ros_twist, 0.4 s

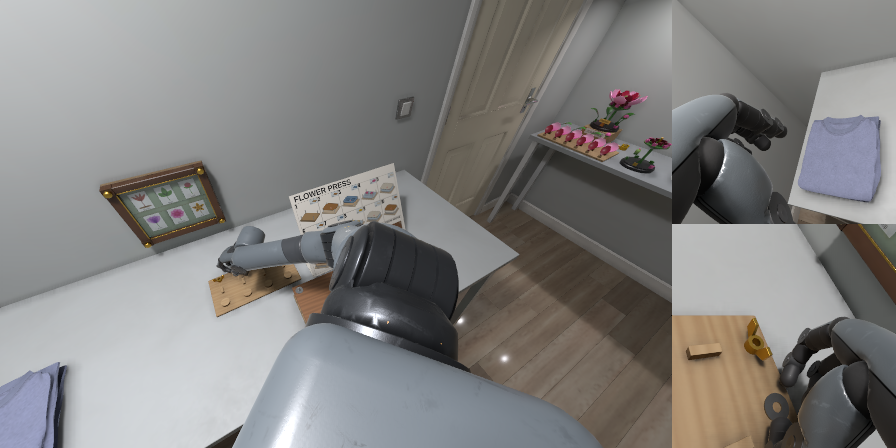R 595 -448 11, -1 -1 -100, 100 -1 -1, 14, tips 17 25 107, 26 68 108, 6 44 75, -13 40 66. L 497 162 578, 0 0 -100, -100 0 0, 96, tips 17 13 122, 29 -106 123, 6 -107 125, -18 -107 121. Base. Head -70 45. Camera 79 -77 772, 25 -67 -70, -94 -35 0

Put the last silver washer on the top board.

right_twist: {linear: {x: -0.001, y: 0.001, z: -0.010}, angular: {x: 0.00, y: 0.00, z: 0.00}}
right_gripper: {position: 0.011}
right_thumb: {thumb_x: -0.004, thumb_y: -0.012, thumb_z: 0.005}
right_index: {index_x: -0.001, index_y: 0.007, index_z: 0.005}
right_middle: {middle_x: 0.000, middle_y: 0.000, middle_z: 0.004}
right_ring: {ring_x: 0.000, ring_y: 0.000, ring_z: 0.005}
left_twist: {linear: {x: 0.000, y: 0.000, z: 0.000}, angular: {x: 0.00, y: 0.00, z: 0.00}}
left_gripper: {position: 0.096}
left_thumb: {thumb_x: 0.000, thumb_y: 0.000, thumb_z: 0.000}
left_index: {index_x: 0.000, index_y: 0.000, index_z: 0.000}
left_middle: {middle_x: 0.000, middle_y: 0.000, middle_z: 0.000}
left_ring: {ring_x: 0.000, ring_y: 0.000, ring_z: 0.000}
cmd_vel: {linear: {x: 0.000, y: 0.000}, angular: {z: 0.000}}
head: {pan: 0.00, tilt: 0.00}
